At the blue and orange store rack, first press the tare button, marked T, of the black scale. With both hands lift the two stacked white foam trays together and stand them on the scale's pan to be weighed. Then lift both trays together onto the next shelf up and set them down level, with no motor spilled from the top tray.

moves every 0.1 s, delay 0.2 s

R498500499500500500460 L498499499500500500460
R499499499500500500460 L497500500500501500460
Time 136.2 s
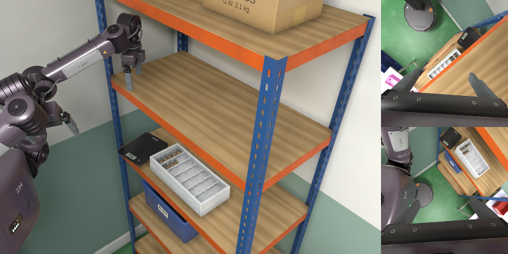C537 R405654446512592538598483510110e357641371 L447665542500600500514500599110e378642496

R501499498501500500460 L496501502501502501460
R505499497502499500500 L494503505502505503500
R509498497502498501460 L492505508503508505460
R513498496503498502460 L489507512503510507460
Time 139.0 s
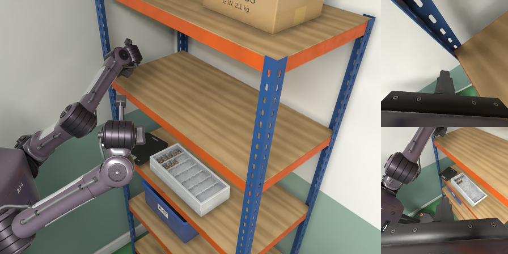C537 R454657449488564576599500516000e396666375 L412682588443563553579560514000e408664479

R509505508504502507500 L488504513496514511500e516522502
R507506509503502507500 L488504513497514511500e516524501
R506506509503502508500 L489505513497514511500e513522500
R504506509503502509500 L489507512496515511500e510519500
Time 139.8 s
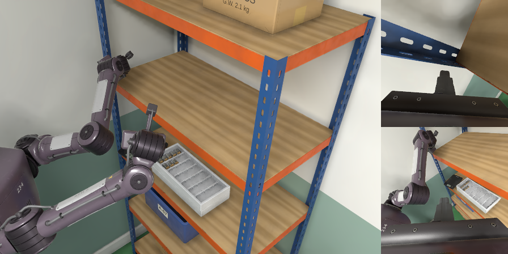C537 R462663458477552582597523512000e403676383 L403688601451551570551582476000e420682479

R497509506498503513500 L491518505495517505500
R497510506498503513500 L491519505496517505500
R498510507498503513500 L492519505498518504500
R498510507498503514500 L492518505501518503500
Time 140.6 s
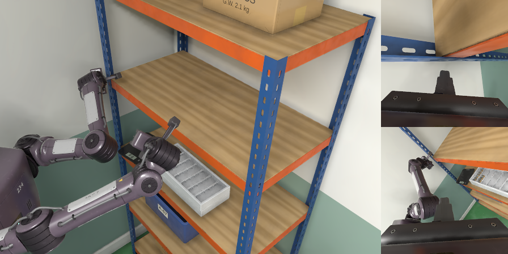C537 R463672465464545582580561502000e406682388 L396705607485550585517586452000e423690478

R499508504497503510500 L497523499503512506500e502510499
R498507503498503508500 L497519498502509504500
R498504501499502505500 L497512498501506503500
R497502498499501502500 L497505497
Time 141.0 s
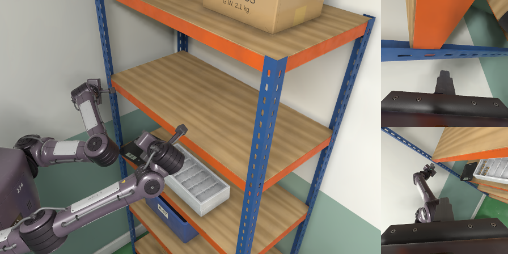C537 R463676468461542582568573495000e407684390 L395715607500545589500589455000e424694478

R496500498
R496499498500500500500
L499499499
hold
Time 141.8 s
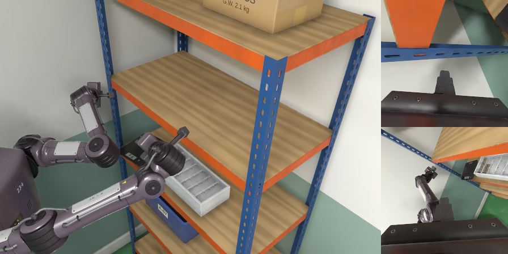C537 R464676468460541582565576493000e407685389 L395718607503545589497589455000e424695478

hold
hold
hold
R497503499 L498501499
R497507498e501510506 L498506499e500509499
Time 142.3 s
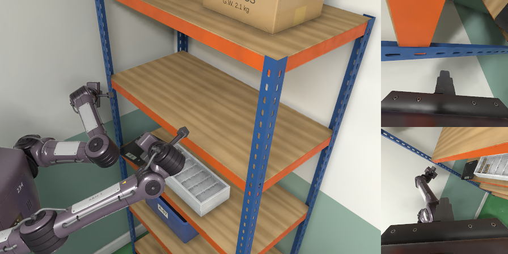C537 R464676468460541582565576493000e407685389 L395718607503545589497589455000e424695478

R497513498e501517507 L498512499e500515499
R497518499e501520504 L499517499e500520499
R497522499e501521500 L499521499e501522499
R497521498e501521500 L498521499e501522499
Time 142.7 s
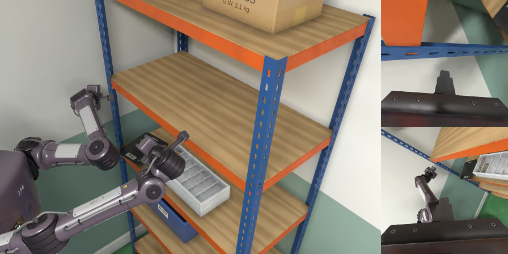C537 R464681468460541582565576493000e408688389 L394722607503545589497589455000e424698478

R496517498e500520503 L498517499e500520499
R496518498e500521504 L498517499e500521499
R496519498e501523505 L498518499e500522498
R497520499e501523505 L499519499e500522498
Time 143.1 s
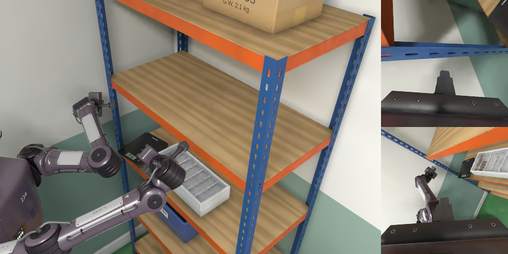C537 R464690468460541582565576493000e408696388 L395731607503545589497589455000e425707478

R497519499e501522506 L499518499e500521498
R497517499e501521505 L499516499e500520499
R497517499e500520504 L498516499e500520499
R497519498e500521504 L498518499e500522499
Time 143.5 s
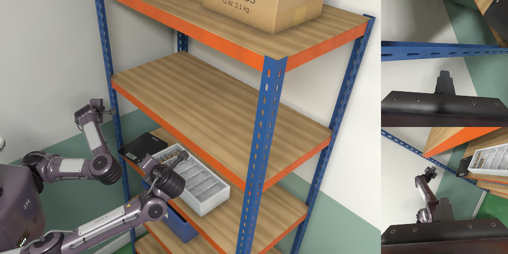C537 R464699468460541582565576493000e408705388 L395740607503545589497589455000e425716478

R497519498e501523505 L498519499e500522499
R497519498e501522504 L499519499e500522498
R497520499e501522504 L499519499e500522498
R497519499e501522504 L498518499e500521499
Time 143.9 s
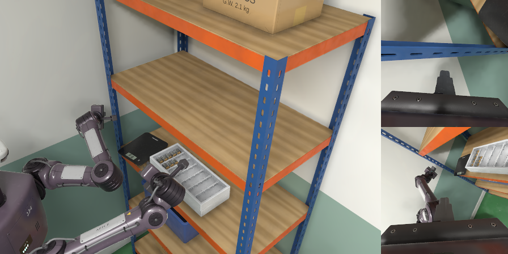C537 R464707468460541582565576493000e408713388 L395749607503545589497589455000e425724478

R497517499e501521505 L498516499e500520499
R497517498e501520504 L498516499e500520499
R497517498e501520504 L499516499e500520498
R497517498e500520505 L499516499e500519498
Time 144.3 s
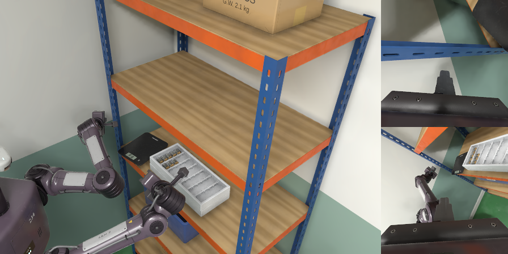C537 R464716468460541582565576493000e408722388 L395757607503545589497589455000e425733478

R497516499e500521506 L499515499e499519498
R497513499e500521510 L498512499e499518499
R497508499e500515509 L498507499e499512499
L499502499
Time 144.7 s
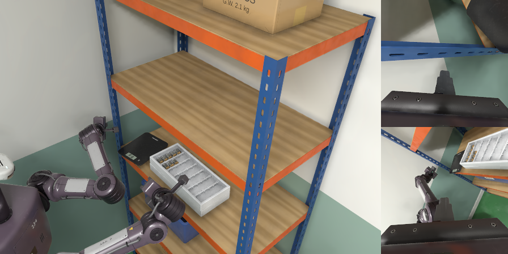C537 R464724468460541582565576493000e408730388 L395765607503545589497589455000e425741478

hold
hold
hold
L499500499
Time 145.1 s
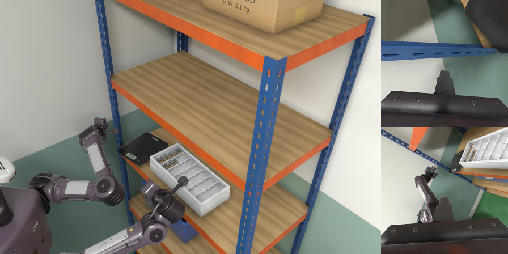C537 R463725468460541582565576493000e407733390 L395766607503545589497589455000e424743478

R498501499 L499501498499502500500
R498501500500501501500 L500503495498503500500
R499502501500502502500 L502506491496506501500
R500504501499502503500 L505508486494509502500
R501506502499503504500 L509510483493512502500
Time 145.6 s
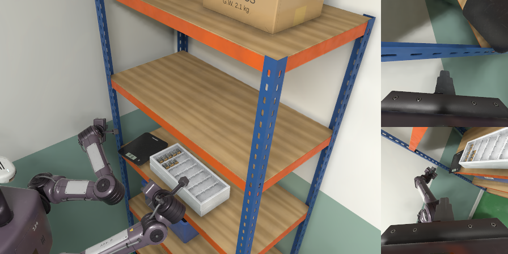C537 R464725468461541582564576493000e407733390 L395767606505546589496589454000e424742478

R503507503499505505500 L513511481494515503500
R505508504499506506500 L515510484497517505500
R506510504498506507500 L517509489500517506500
R507512505498506507500 L519511495504515508500
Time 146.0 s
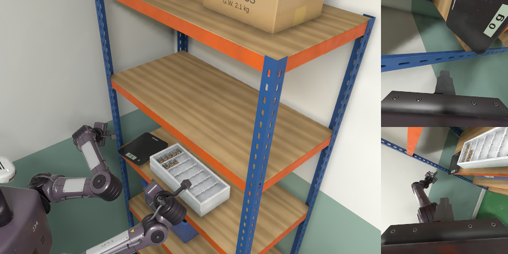C537 R466727470462540584559580489000e408734390 L399772599518555582483584448000e422736478

R508512506499507507500 L520512500507514508500
R510513507499508508500 L522511501509514507500
R511515506498509509500 L524510501510515505500
R511516507498509509500 L527510503510515505500e504517498
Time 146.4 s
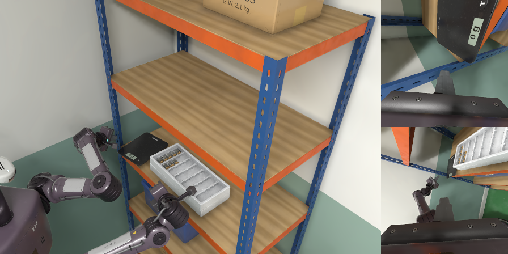C537 R470732473466538586548586481000e408736391 L408777597531554579462583459000e423738478

R512516507499509509500 L528509504511514505500
R512516508500510508500 L528508505511513506500
R512516507500510508500 L528508506511512507500
R512514505500509507500 L528504506513511507500
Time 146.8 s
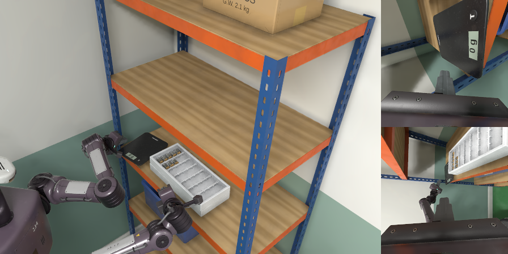C537 R476740476473535590532591474000e409740393 L421781598544544578448584482000e425746477

R511514506500508506500 L527500507514511506500e500522494
R510513504500508505500 L527497507514511506500
R509512503500508504500 L526496505513511505500
R509512502500507504500 L523495503513511505500
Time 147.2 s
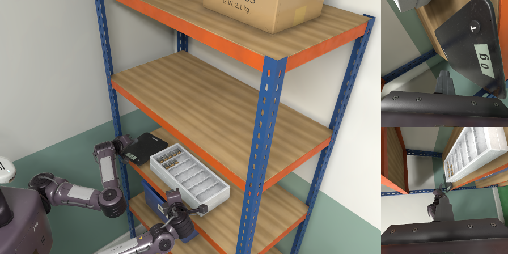C537 R483747480482533593518594470000e410743394 L434784601554535577438578508000e426757476

R509512502500507504500 L519495501513512506500
R509512503500507503500 L513498498512512506500
R509512502500507503500 L507500495512512506500
R509512502501508503500 L503500492511513507500
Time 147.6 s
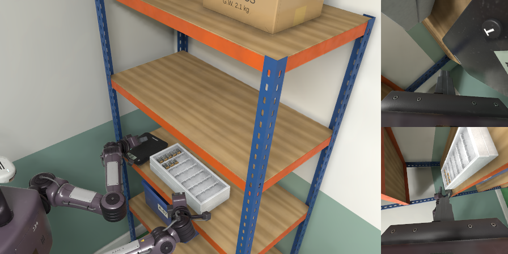C537 R489752482490532594508595469000e411745394 L445783603565525572435568535000e426764477

R510512501501508503500 L501501490511514507500
R511513501500508503500 L502502489511514507500
R511514503500509504500 L502502490510513507500
R511514502501509504500 L500503489509513508500
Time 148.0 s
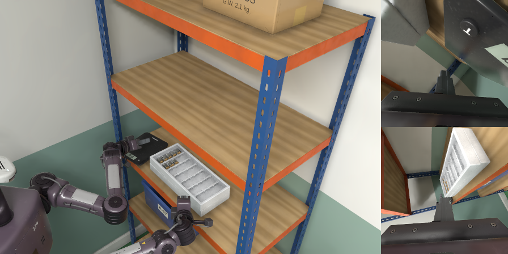C537 R494758483500531595500595469000e411748394 L448784600576521561438553558000e426771479

R512515502501509503500 L496504487509513510500
R513516502500510503500 L490505484508512511500
R512518503500511503500 L485505481507511512500
R512521503500512503500 L483503478506510513500e476553508
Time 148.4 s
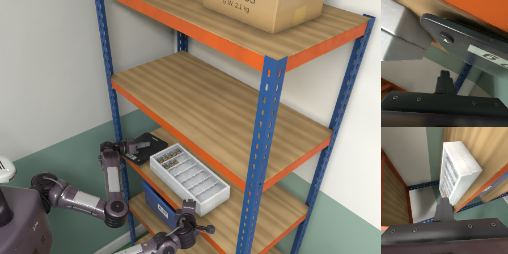C537 R501765485511530595490595471000e411751396 L448786595584524548446535577000e424782483

R513524502500512504500 L482502475506510514500e471552509
R512527501500511504500 L483506472505510515500e470544506
R511526499499511503500 L485510473504509514500
R507518497499508502500 L490514482502505509500
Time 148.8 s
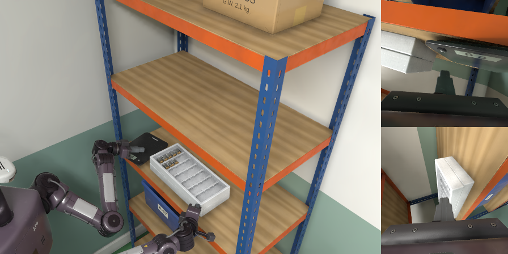C537 R508775487525531592480594473000e412754398 L441788586585537538454516587000e414804486

R503508495500504501500 L495516493500502504500
R500502495 L499513499
R497499496 L501509501
L500505501500499499500
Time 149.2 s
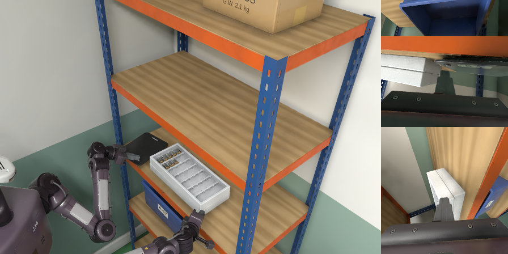C537 R513783486534533588473593475000e412758399 L437794578581549532460507591000e407813485

L499502501
hold
hold
hold
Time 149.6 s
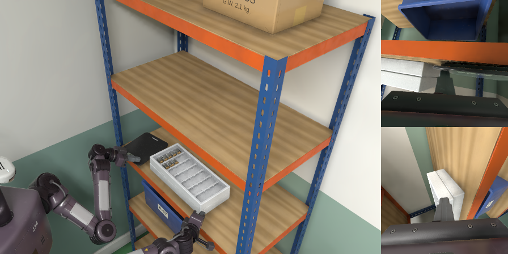C537 R513783485535533588473593475000e412757398 L437797579582548533459507591000e408811483

hold
R498499498 L499497500
R499500497 L500491500500500501500
R499502495 L500480500
R500503493500502501500 L501472501502501502500
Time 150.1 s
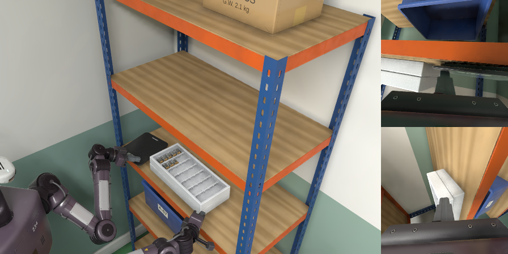C537 R513783485535533588473593475000e412758398 L438796579582548533460507591000e408812483

R503504495501506503500 L504476506506504505500
R506505498503509505500 L508484512510506507500
R508506500505510507500 L511490513512508508500
R509506501507511507500 L512495510512510508500
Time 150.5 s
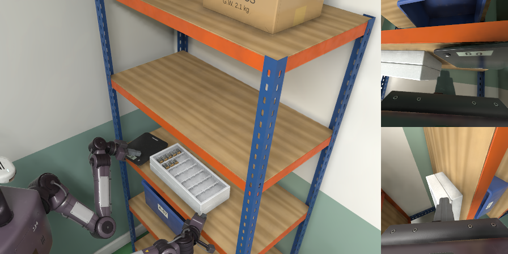C537 R515785484537534586470593477000e412758397 L439787580580550533462501592000e405816494

R508505502509512506500 L513498507511511507500
R507506503510513506500 L513500504510511507500
R505506505511512506500 L513504501508510506500
R502507507511511506500 L514509500506510506500
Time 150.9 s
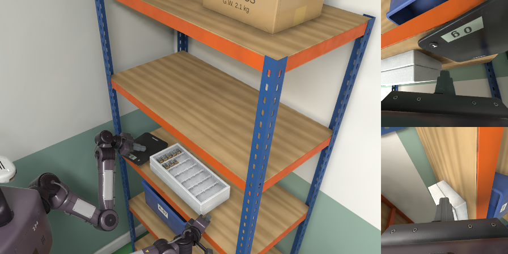C537 R520788485548529583458590493000e412762399 L445785586578555530477481595000e407814502

R500508509512511506500 L515514497504511507500
R498510510512511506500 L514517494502511507500
R495510510510510505500 L512517492501509506500
R494507509507508504500 L510514492500508504500
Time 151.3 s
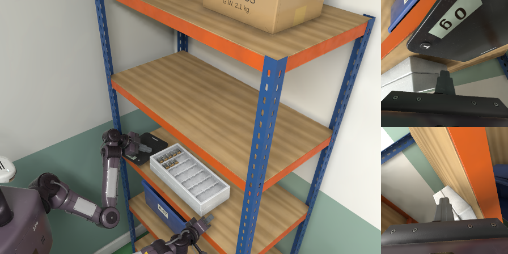C537 R522792489560521577450585516000e411768401 L452789586576560523495470595000e408813503

R494504506505505503500 L507510494500506503500
R495501504503503501500 L503506496500503502500
L500502498
hold
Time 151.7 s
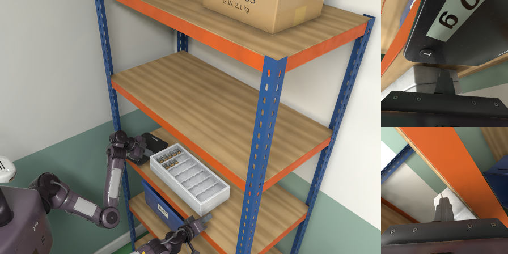C537 R521796493568516572447578533000e410772401 L457796583574566514510469595000e408813503

R497499498500500500500
hold
hold
R498498499
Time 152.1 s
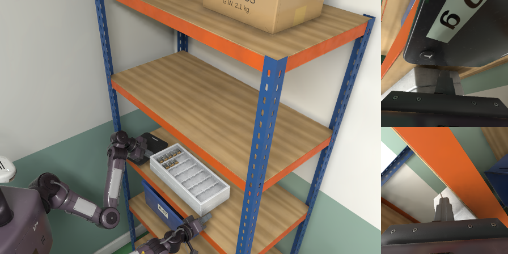C537 R521796494569516571447578534000e410773401 L457797583574566513511469595000e408813503

hold
R495498502 L501499497
R492499506 L505499493501501499500
R490499508500501501500 L506499490
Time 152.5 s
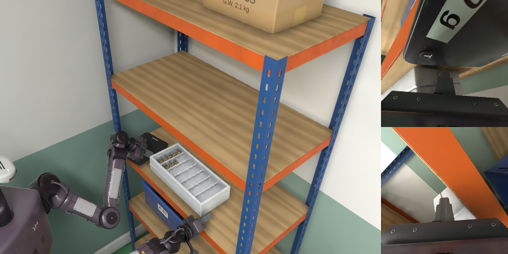C537 R521796494569516571447578534000e410773402 L457797583574566513511469595000e408813503

R490499508 L506499490501501499500
R491498505e500497504 L505499492
R491498503 L504499492501501500500
R489498500501499501500 L504499491501502500500
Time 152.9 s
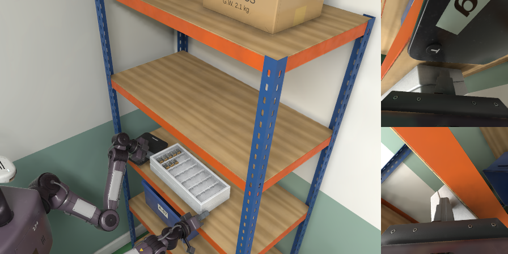C537 R518796497570516570447578535000e410773402 L460797580575565513511468594000e407814500

R488498494501500501500 L505499488500504500500
R487498488501501500500 L507499485500506500500
R486498483501501500500 L509498483500507500500
R483498478501502501500 L511498480501509500500
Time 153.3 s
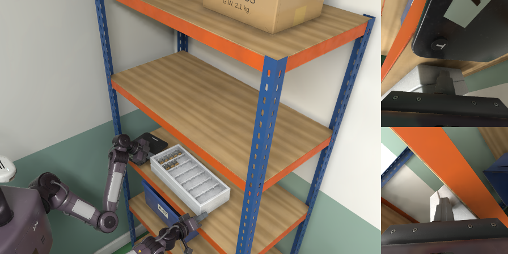C537 R517796494572517568448577536000e411772396 L461797578575565513513467593000e407814499

R481498474501504501500e499498464 L513498478501510500500
R480498473501505500500e498497467 L514499477500510501500
R479498474501505500500 L515499478500511501500
R480498478501505500500 L515498480501511500500
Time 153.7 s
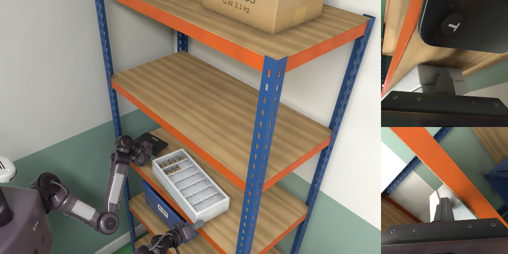C537 R512796483576517562450576541000e412771380 L466797571575566506523465591000e408813496

R483498483501505500500 L514499483501509500500
R486499489501503500500 L511499486500507500500
R489499495501501500500 L507499489499505500500
R493499497 L503499494
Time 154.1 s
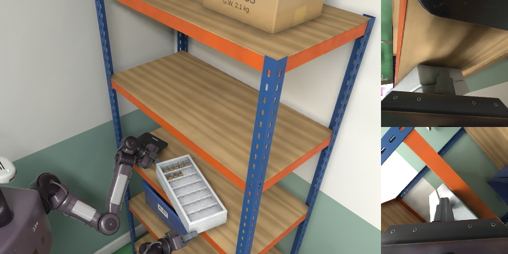C537 R506796470583516553455576546000e410771367 L472797564574567498535464586000e410811494

R497499496 L499499501
R501499492 L496499508500502499500
R504499486e499497495 L493499513
R504499486500500500500 L494498512
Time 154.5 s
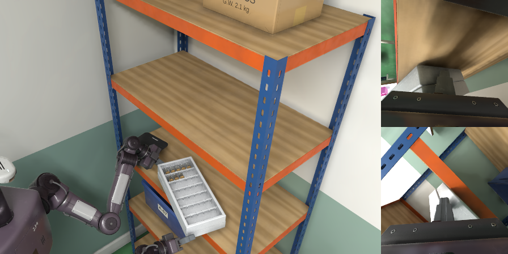C537 R504796467584516552456576548000e409771363 L473797563574567494539464585000e411810494

hold
R499499498 L498499500
hold
hold
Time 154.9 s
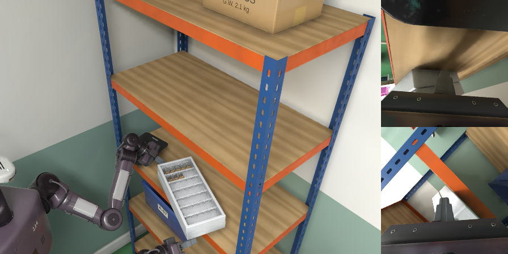C537 R506796463584516553455576547000e408770361 L472797567575566493540464584000e413807496

hold
hold
R498498498
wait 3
R498499498499501500500 L499498500501499500500
R498498497 L499497502504499499500
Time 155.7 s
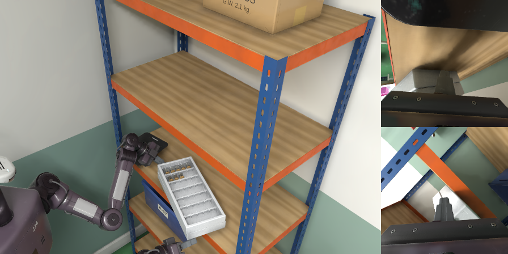C537 R505796462584516553455576547000e408770360 L471797567574566494540464584000e413807496

R499497495498502501500 L498495503507498498500
R498497493496503502500 L498493503510497497500
R497496492495504502500 L498491505514497496500
R497496491494504502500 L498489506516496495500
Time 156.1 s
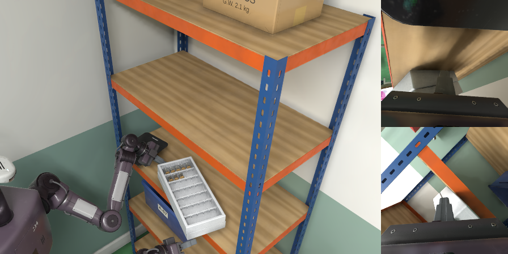C537 R505795461585519550456577546000e408769360 L471795569576565501537457582000e412809496

R497495491493504502500 L498488506517496495500
R497494491493504503500 L497488506517496495500
R496495492494502503500 L497488506517496495500
R495495493494501503500 L497488506517495495500
